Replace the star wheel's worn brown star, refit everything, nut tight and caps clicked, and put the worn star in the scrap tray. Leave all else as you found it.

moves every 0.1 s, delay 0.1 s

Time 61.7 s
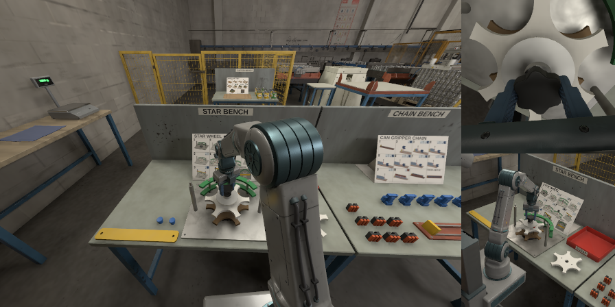C534 R498635375500600500568500573049e521532303

R501500500500448500500
R501500500500447500500
R501500500500447500500
R501500500500449500500
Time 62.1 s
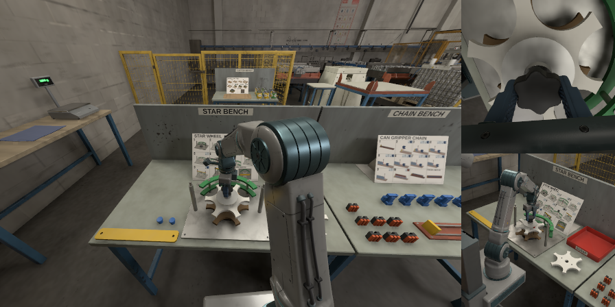C534 R498635375500600500487500599049e525532304

R500499500500461500500
R500498500500474500500
R500497500500481500500
R500497500500483500500
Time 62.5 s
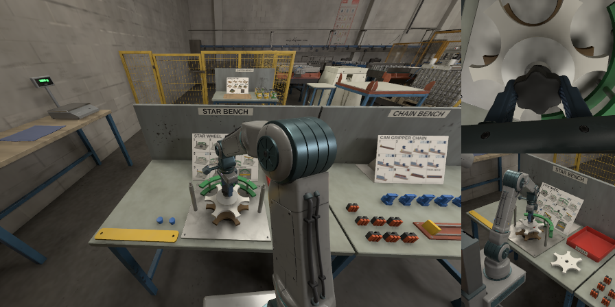C534 R498635375500600500445500583049e527532305

R500498500500489500500
hold
hold
R500490500
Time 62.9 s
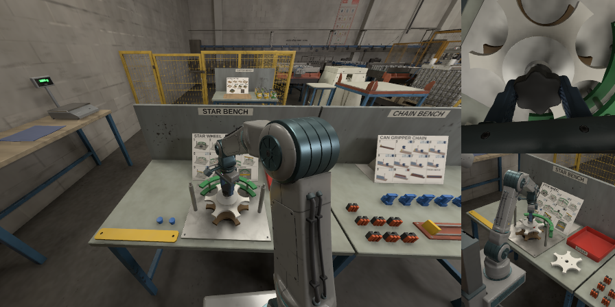C534 R498634375500600500437500577049e527532305

R500480500
R500469499500502500500
R497463498500504500500
R488469492500508500500
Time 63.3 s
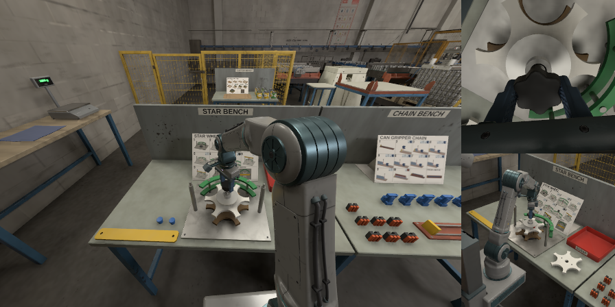C534 R498624375500600500438500579049e528530300

R477481485500512500500
R466497479500515500500
R460508475500518500500
R459517474500519500500
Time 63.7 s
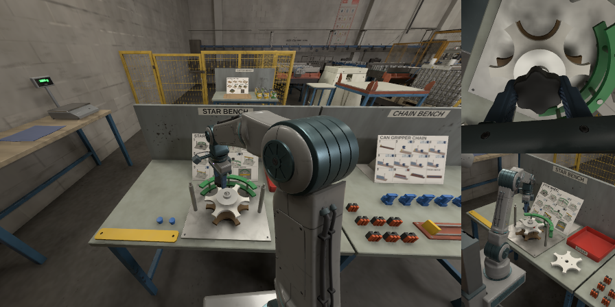C534 R487619368500600500454500589049e525529296

R460521474500518501500
R462526476500518501500
R464531478500519500500
R469537480499519500500
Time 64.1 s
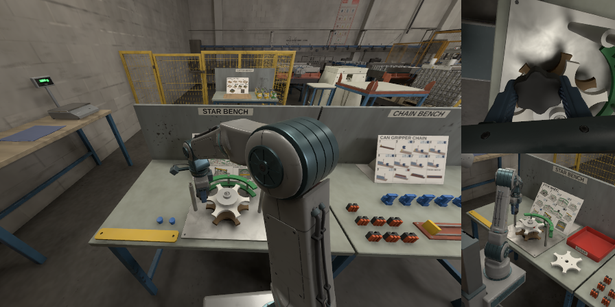C534 R470629358500600500481500598049e518531298

R473541483500518501500
R479545487500518501500e475512512
R484547490500518501500
R490548493500518500500
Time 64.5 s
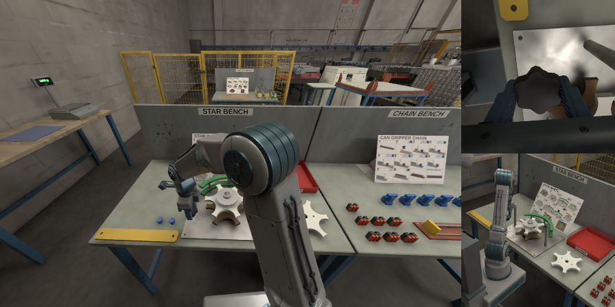C534 R458650350500600500511500599049e508536303

R495545496500517500500
R497537498500512501500
R499528500500507501500
R500518500500503500500
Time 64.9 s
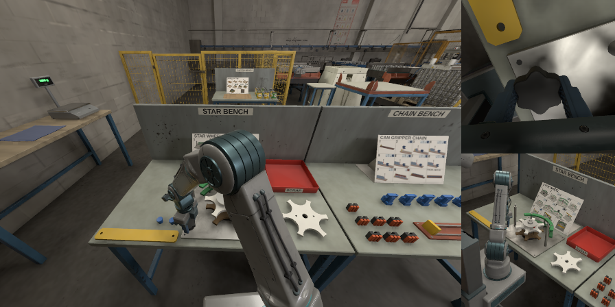C534 R457665349500600500529500596049e500542309

R500512500
hold
hold
R501501500500500500514
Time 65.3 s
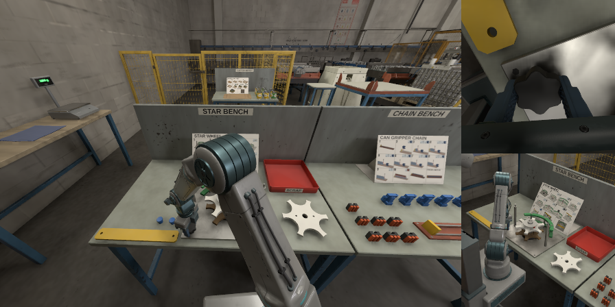C534 R457669350500600500530500595049e498543311

hold
R500501500
hold
hold
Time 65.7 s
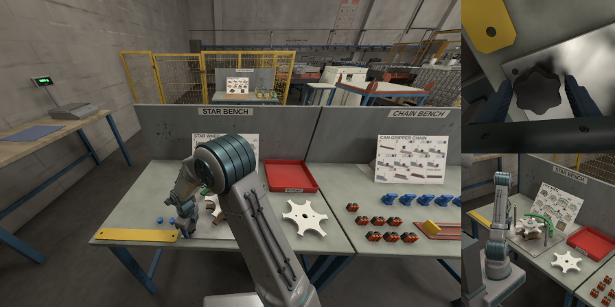C534 R457669349500600500530500595063e498544311

hold
R500489500
R500477500500501500500
R501466500500506500500
R502460501500511500500
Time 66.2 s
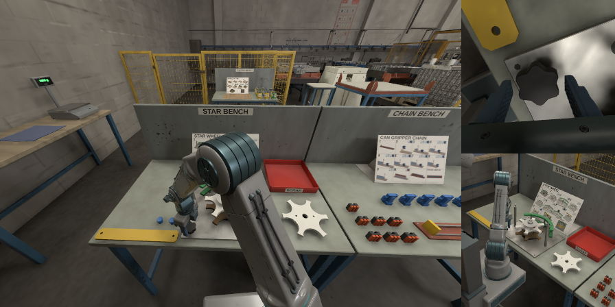C534 R457659350500600500536500593063e502540307

R504457502500515500500
R507456504500518500495
R511457507500519500500
R514458509500520500500
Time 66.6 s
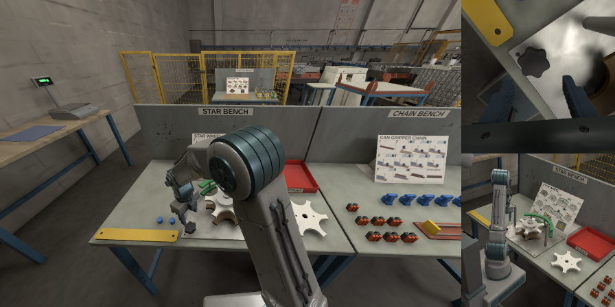C534 R459642351500600500556500583058e509533298

R519461511500520500500
R522463514500519500500
R526467517499519500500
R529472519499519500500
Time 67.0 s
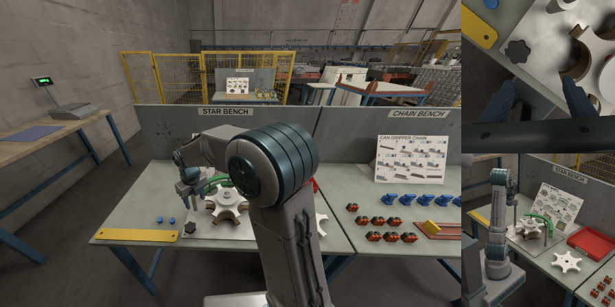C534 R469626357499600500578500563058e516530293

R533477521500519499500
R535481522500519499500
R536487523500519500500
R537494524500520500500
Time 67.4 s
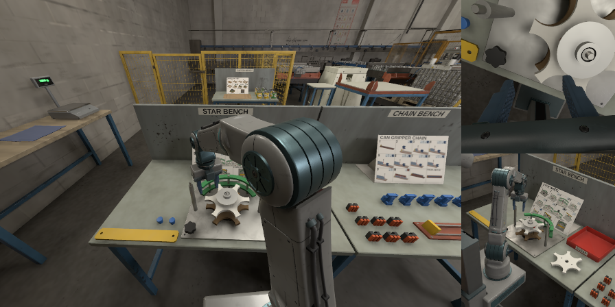C534 R483618366500600500592500538058e520529292

R535506522500520500500
R531520519500519500500
R522532514500519500500
R513539509500518500500
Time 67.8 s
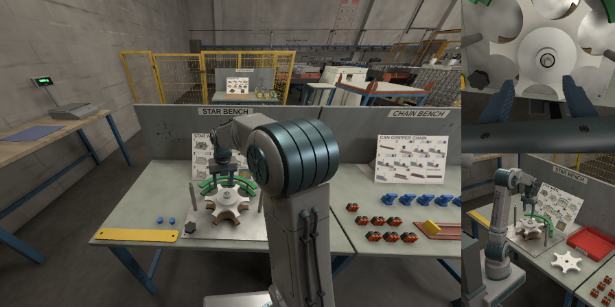C534 R496625374500600500600501509058e520530298

R505538504500513500500
R502533501500508500500
R501524500
R500515500501501500500
